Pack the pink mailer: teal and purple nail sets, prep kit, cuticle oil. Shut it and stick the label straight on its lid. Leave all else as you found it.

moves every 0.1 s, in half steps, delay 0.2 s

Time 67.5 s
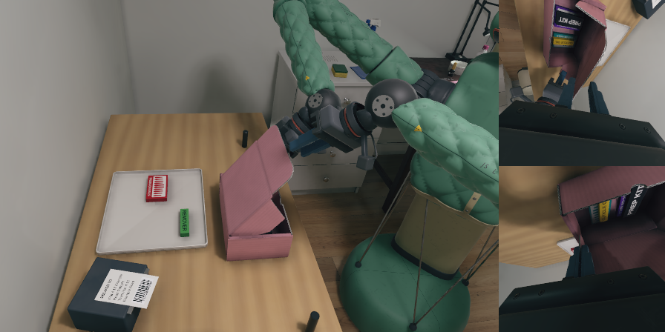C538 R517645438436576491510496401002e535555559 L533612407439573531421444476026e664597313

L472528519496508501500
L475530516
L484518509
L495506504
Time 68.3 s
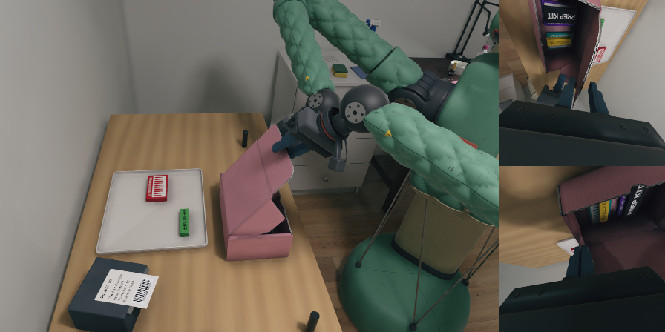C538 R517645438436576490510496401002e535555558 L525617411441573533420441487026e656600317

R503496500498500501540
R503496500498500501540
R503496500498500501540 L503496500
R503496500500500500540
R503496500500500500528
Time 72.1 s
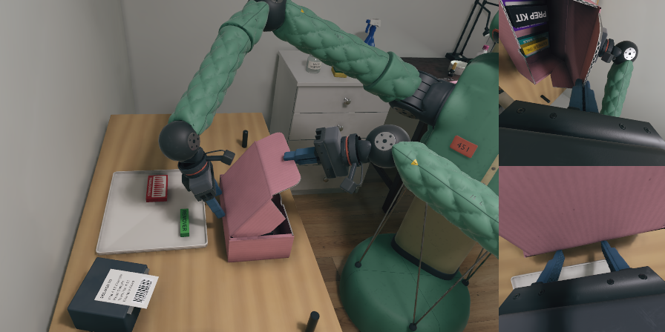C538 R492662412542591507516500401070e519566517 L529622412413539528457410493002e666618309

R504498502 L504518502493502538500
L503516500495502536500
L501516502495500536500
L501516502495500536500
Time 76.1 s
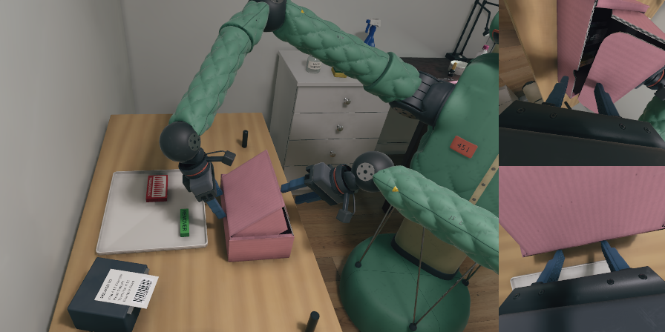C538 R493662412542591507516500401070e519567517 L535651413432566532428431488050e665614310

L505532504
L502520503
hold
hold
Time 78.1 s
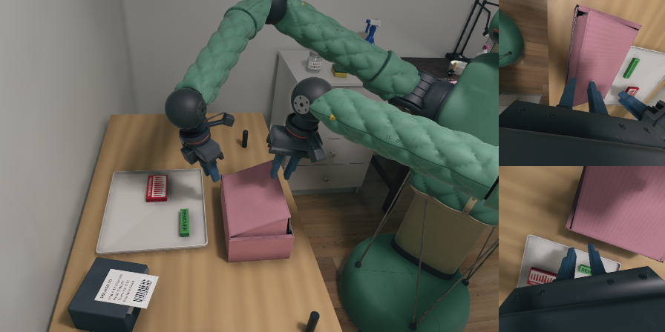C538 R486649426525596513566493425023e522565531 L525637413485599505402486487024e640583336

R496476531493464508500 L494550499496498491500e471530524
R501476524492464509500 L509554498e485536504
R507478522492464509500 L513554500e490538497
R514482519490464507500e499522528 L510548500e490534500
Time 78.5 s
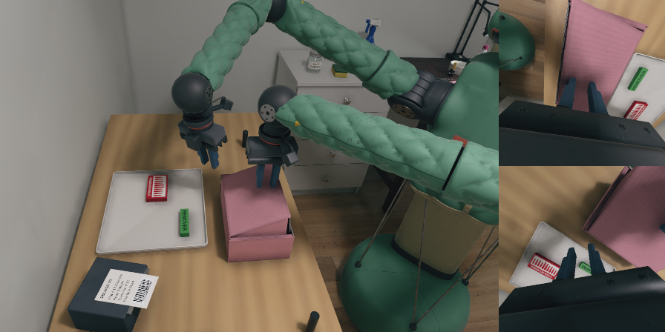C538 R484644433517598512584493447023e523566540 L520646413498600500401498484024e630585347

R522486513490462507500e499522526 L506544501
R532490509493462508500e500518523 L504532502
R536488505493462508500 L503522500
R538486504490464507500 L504508499
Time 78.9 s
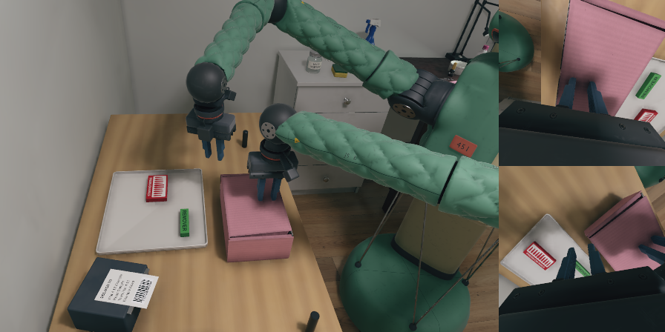C538 R488642436508599509596495472023e524569549 L521656413498600499401498484024e629589345

R538486504490464507500 L504500499
R535490504492466506500 L503482500
R534490502492468506500 L498466494500500503500
R528492504494474505500 L482456476500502513500
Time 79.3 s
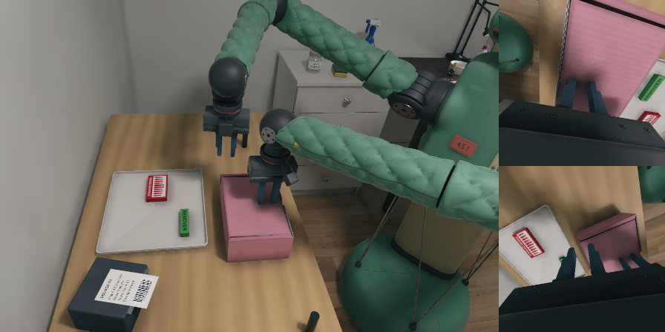C538 R495640437501600504600499499023e526572557 L522658413497600499401497484024e629591345

R520492503495484504500 L468460454500504523500e514498485
R512494499498492501500 L456474438500506530500e519506476
L450486433499508536500e520520470
L449492431499508536500e519530468
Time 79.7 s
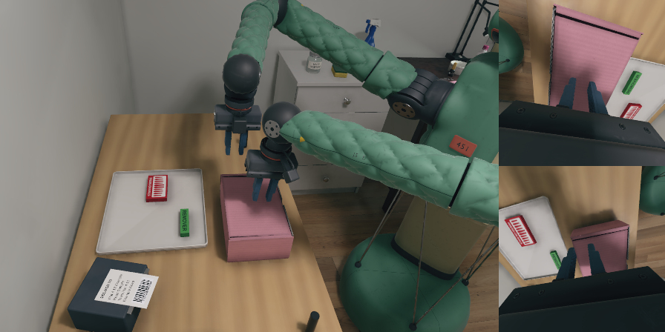C538 R500639437497600499599503516023e527575561 L516650406486599499402486486024e632588342

L448494434499508536500e518530471
L448492434499506536500
L449492431500506537500
L449490428500508537500
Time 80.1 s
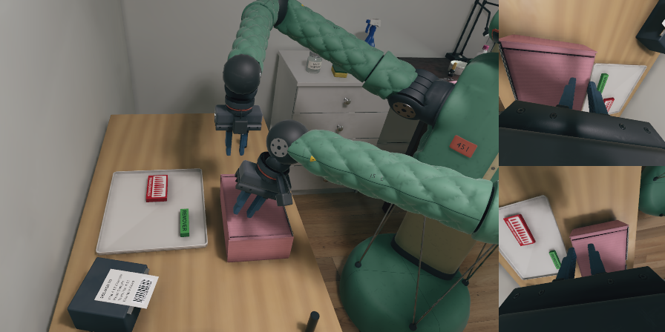C538 R500639437497600500599503516023e527575561 L505649392461592500408461492024e638591334

L450490430499508536500e516544475
L450490433499508538500e510546480
L451488434499506538500e511550482
L450490433500506537500e506560485
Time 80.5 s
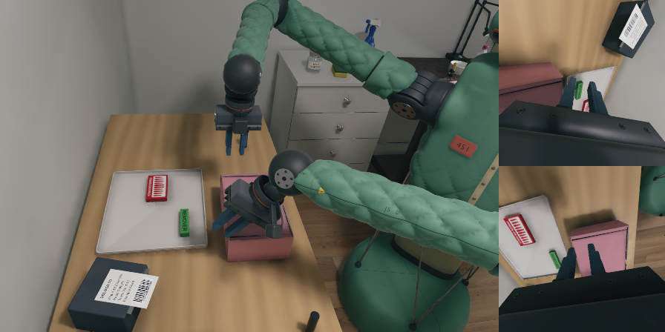C538 R500639437497600500599503516023e527575562 L493648377438579503421439497024e644598327

L450488433500508537500e500562490
L450490430499508536500
L451488431499506536500
L455488436499506536500
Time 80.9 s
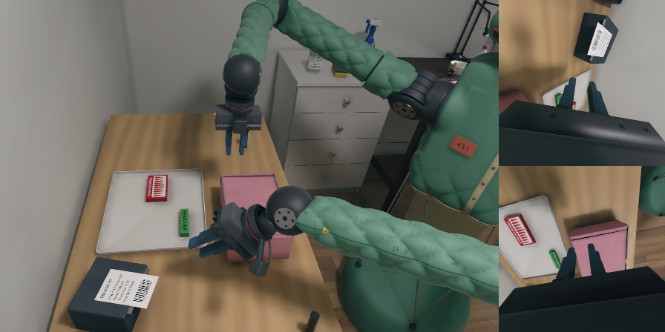C538 R500639437497600500599503516023e527575562 L482646362420560507440420501024e647608323

L463490443500506533500
L473490458499504526500
L482490473500502517500
L493494488
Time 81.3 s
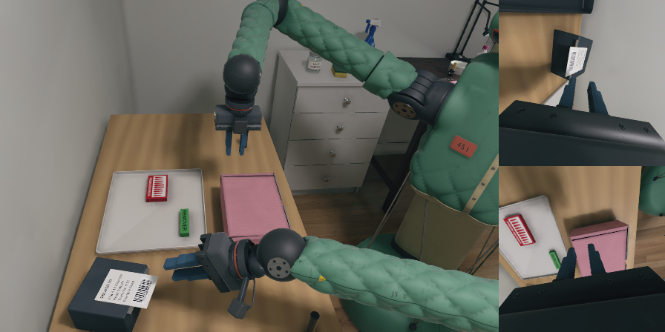C538 R500639437497600500599503516023e527575562 L472645349409539511461408504024e648619321

hold
L504496502
hold
L504498502500500500505
L501510502e487508512
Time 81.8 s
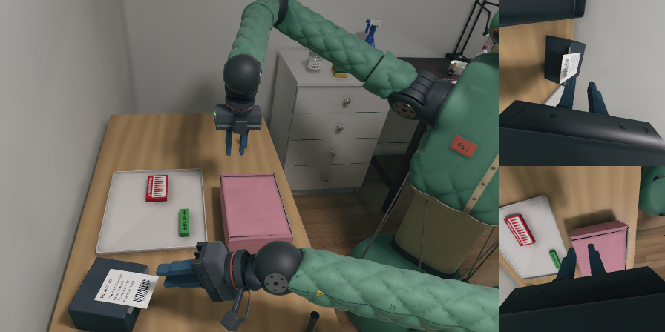C538 R500639437497600500599503516023e527575562 L470644346407535511466406504024e647623322

L497526502500502500500
L492542503
L488548504
L482542503
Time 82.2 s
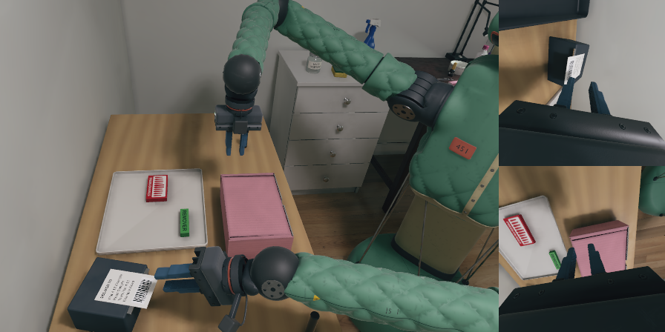C538 R500639437497600499599503516023e527577562 L469649346407535512466406504029e646623322

L475526506
L473506508500500503500
L479502506e465520536
L491498504500500500500e473512528
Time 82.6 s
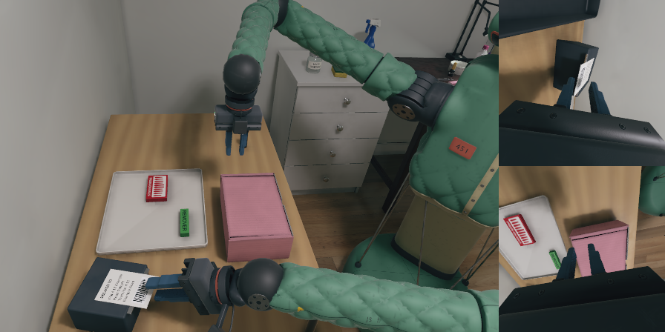C538 R500639437497600500599503516023e527576562 L463657347407535513466406504029e642629327

hold
hold
hold
hold
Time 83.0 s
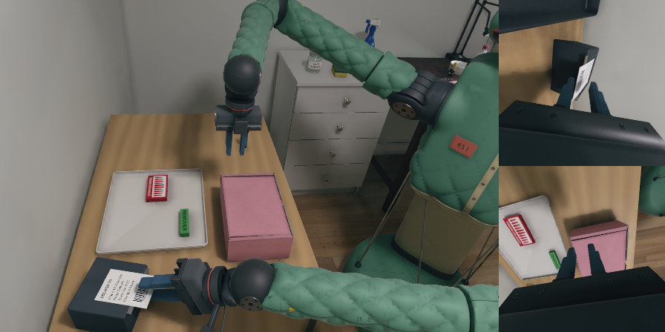C538 R500639437497600500599503516023e527575562 L461657347407534513466406505029e639629330

hold
L505496504500500500472
hold
hold
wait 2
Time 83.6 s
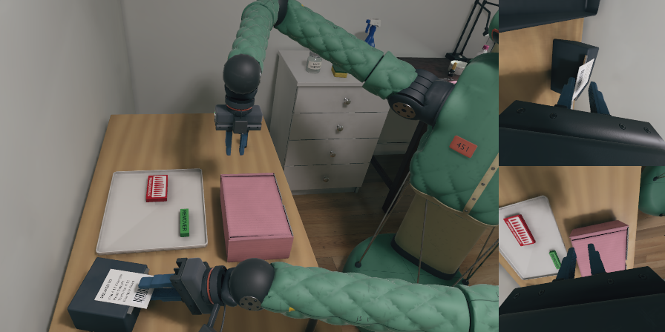C538 R500639437497600500599503516023e527575562 L461657347407534513466406505016e639629330

hold
L508486501
L512472499
L520448500
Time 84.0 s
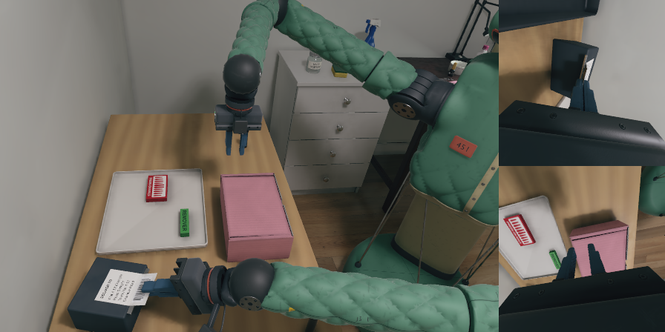C538 R500639437497600500599503516023e527575562 L460657347407534513466406505000e639629330

L530426500
L542420513498498501500
L556436538500494500500
L565458561500492500500
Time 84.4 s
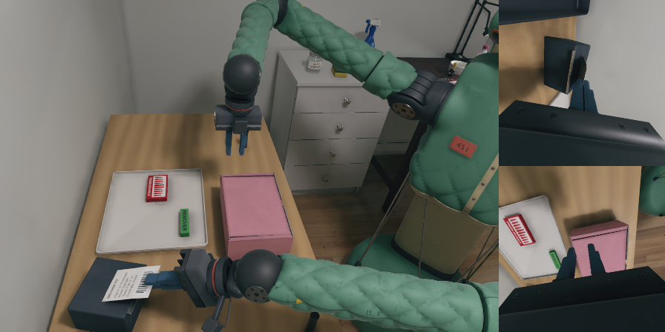C538 R500639437497600500599503516023e527575562 L463648346407534513466406505000e642624327

L571482579500492500500
L573498588500492500500
L570502587500490500500
L571500589500490500500
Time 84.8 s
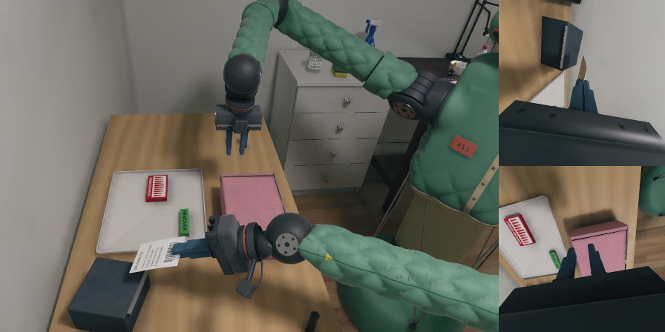C538 R500639438497600499599503516023e527575562 L476638358406534508466406503000e650622320

L570500587500490500500
L571500589500490500500
L571502589500490500500
L570502587500490500500e488524511
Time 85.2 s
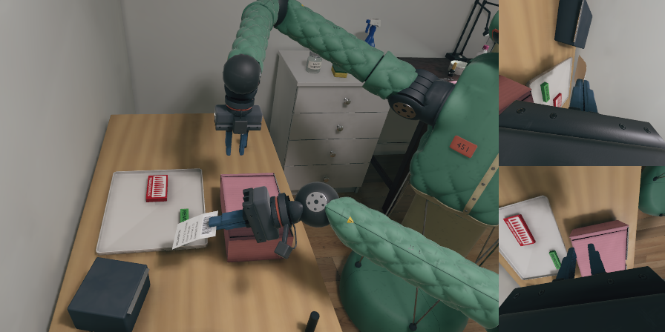C538 R500639437497600500599503516023e527575562 L491639376406534500466406501000e654633317

L570502590500490500500e485520514
L571500589500490500500
L568500584500492500500
L558502571502492499500
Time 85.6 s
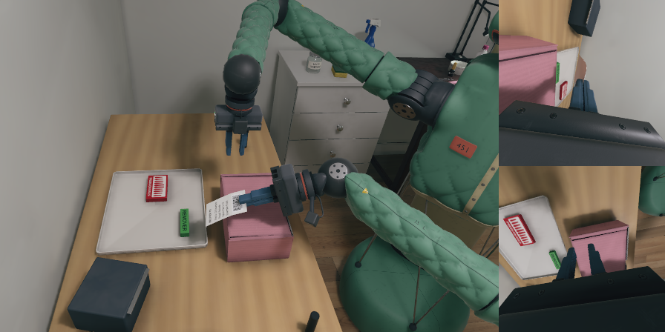C538 R500639437497600500599503516023e527576562 L506639395406534493466406498000e653638319

L541502552
L526500531499496498500
L512498513
L505496504500500500500
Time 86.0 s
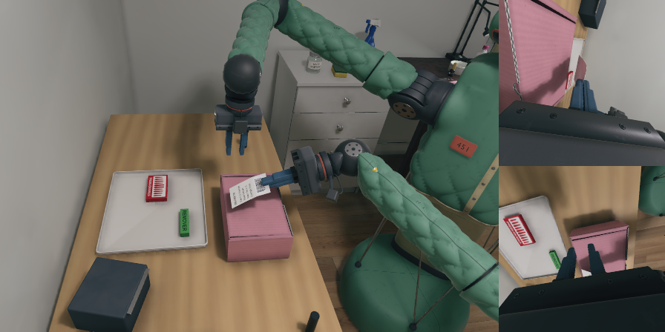C538 R500639437497600500599503516023e527575561 L518640410407534488466406495000e650642322

hold
hold
hold
L504514502
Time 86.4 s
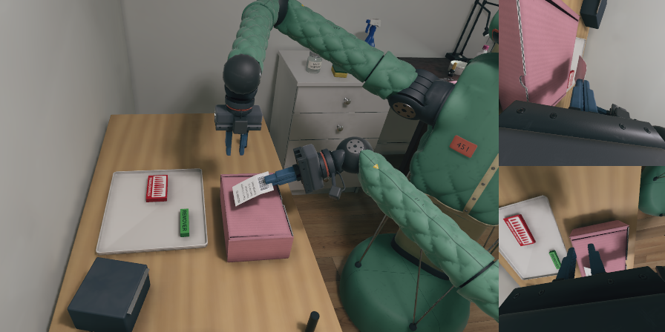C538 R500639437497600500599503516023e527575561 L519640411407534487466406495000e649642323

R503496498 L504530502
R508502484 L506538501499502498500
R515508466 L507538500499502496500
R524518442500502500500 L512534499501500492500
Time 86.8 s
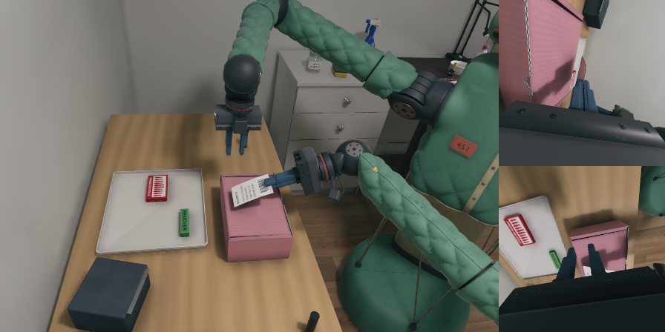C538 R500639437497600500599503516023e527575561 L519643412407534487466406495000e649644323

R531526424500502497500 L513528500503500488500e498498501
R535528414 L510524500503500480500e491484504
R535530414500502497500 L506520501504500475500
R529534431e481492414 L504514502503500478500
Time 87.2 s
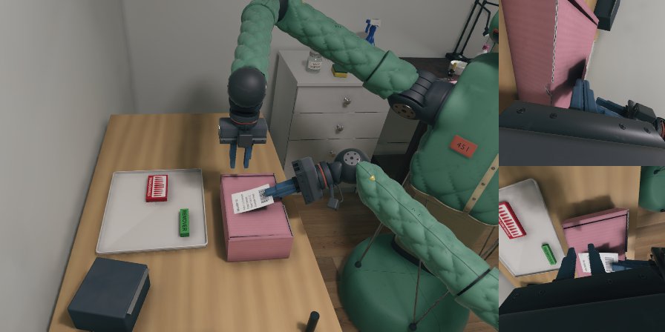C538 R504643426498600500599502515023e525569550 L521651412409540488461408495000e650646322

R519536456e483508440 L504506502501500484500
R510540477 L502500503501500492500
R505538494
R503530500
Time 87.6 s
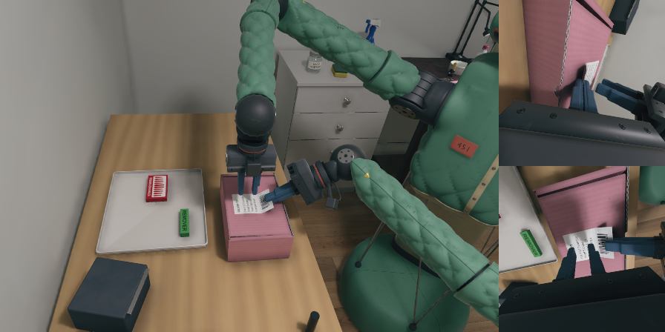C538 R509651411500600501599500514023e522566534 L521655412416553489447415493000e648642323

R503518500
R503506500499500506500
R503506500499500508500
R503504500498500507500
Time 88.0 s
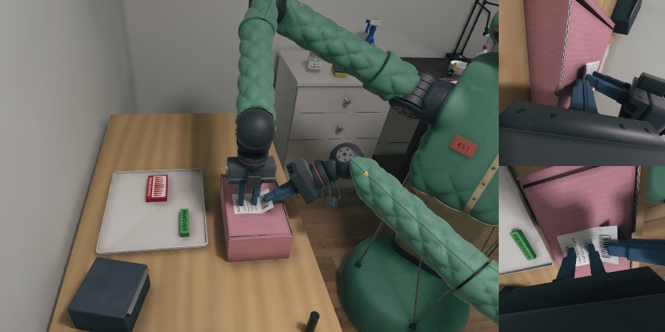C538 R510657410499600500599501514023e521567532 L521655412417554489446416493000e648642323

R503504500500500503500 L503498500
hold
hold
L500492500500502500513
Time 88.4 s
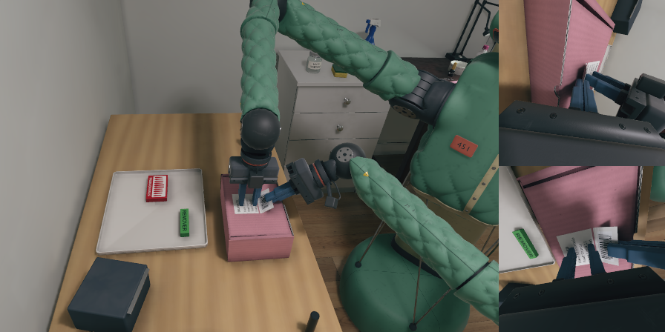C538 R510657410495600499599505514023e521566532 L521655412417554489446416492000e648642323

L497488500
L496488498
L500490500498500501500
L511488502
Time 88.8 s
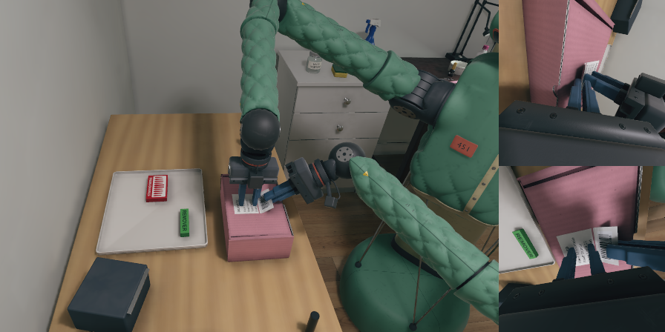C538 R510657410495600499599505514023e521566532 L521654412417555489446416493013e648642323

R503502500 L522484503
R503492500 L531478502
R506482501 L533478500
R517474502 L542478499
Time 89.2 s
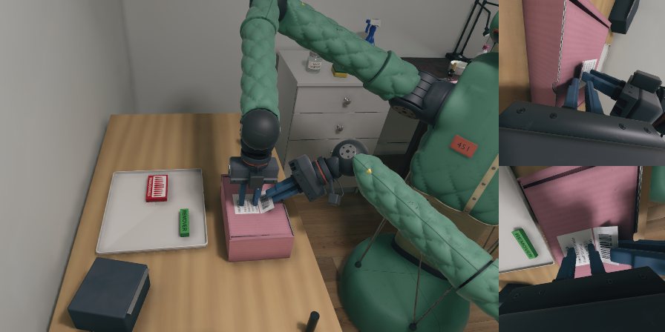C538 R510657410495600499599505514023e521566532 L523652412417554489446416493013e648640323

R531474504500500503500 L554478495
R539486506 L564476492
R539498506500500503500 L564478492
R525512504 L551482492
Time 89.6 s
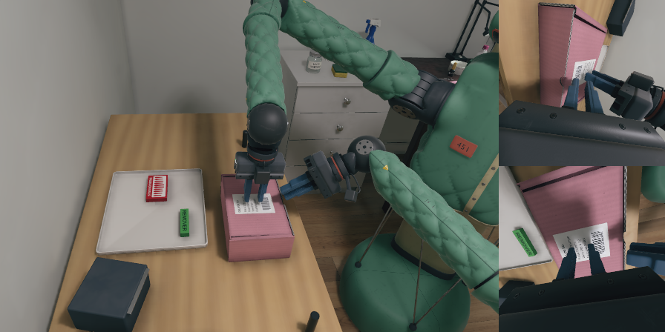C538 R514654411494600499599506514023e522564533 L533648411417554489446416493013e653639319

R510522503 L534488495
R503522500 L518492497
R503514500
hold
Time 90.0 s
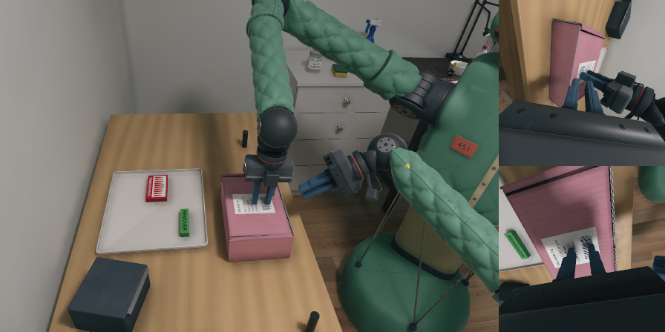C538 R518657411493600499599507514023e522564533 L542645410417554489446416493013e658638315

hold
hold
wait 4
R503486500500500500540e496506495 L505486486500500500540
R504464505500500500540e500502503 L507474470500500500540e522484483
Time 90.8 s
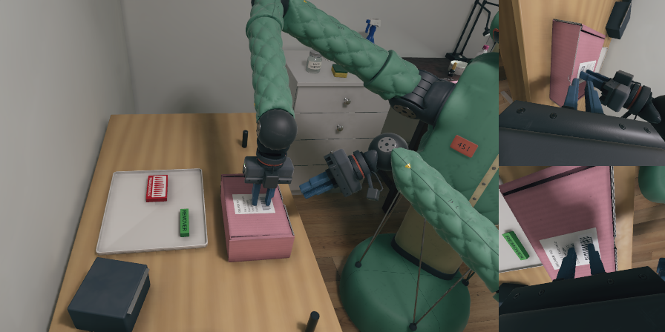C538 R518658411494600499599506514023e522564532 L542645410417554489446416493013e659637315

R504434519500500500540e507496522 L512456449500500500540
R510414540498500501540e513494545 L517442435500500500540
R512420566498500501540e516506568 L520440430500500500540
R512434586501500502540e516522585 L517442432500500500538
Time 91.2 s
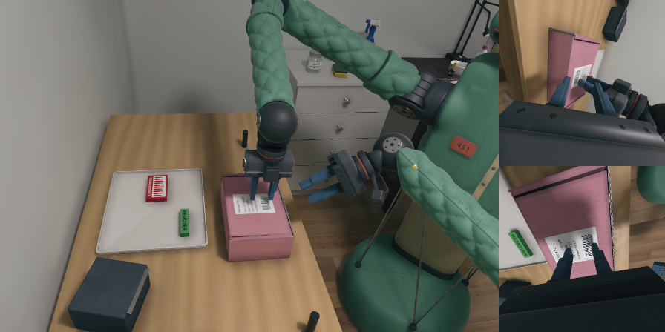C538 R518651413494600499599506514046e523564536 L543641403417554489446416493053e663633311

R513446590502500499525 L511456447
R512452586502500499500 L508470464
R509462566 L505484484
R509476543 L505492494
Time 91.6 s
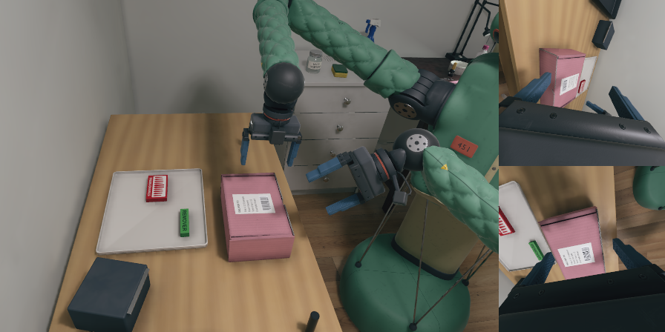C538 R520636429493600499599507514110e528568556 L546629390417555489446416493110e674627305

R506488521
hold
R503496500
hold
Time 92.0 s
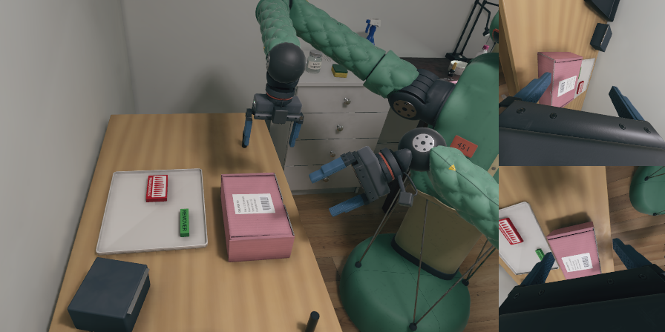C538 R521631439494600499599507514110e530573566 L547628387417555489446416493110e676626304

hold
hold
hold
hold
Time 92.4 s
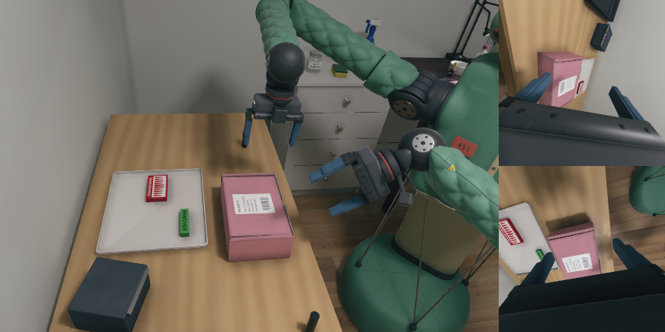C538 R521631440494600499599506514110e530573566 L547628388417555489446416493110e676626304

hold
hold
hold
hold
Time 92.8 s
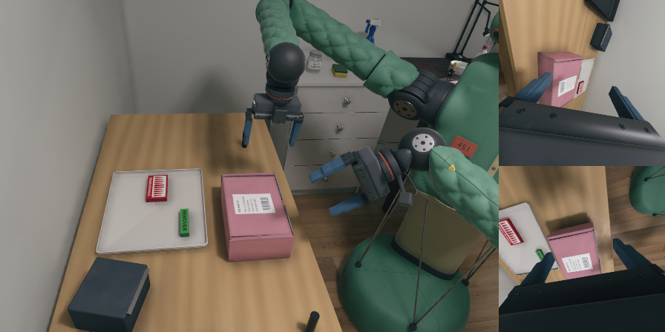C538 R521631440494600499599506514110e530573566 L547628388417555489446416493110e676626304

hold
hold
hold
hold
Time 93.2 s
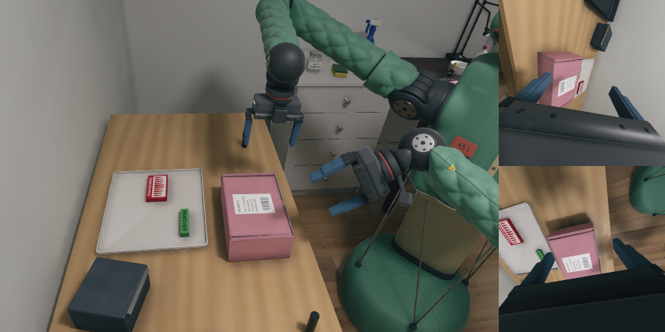C538 R521631440494600499599506514110e530573566 L547628388417555489446416493110e676626304

done
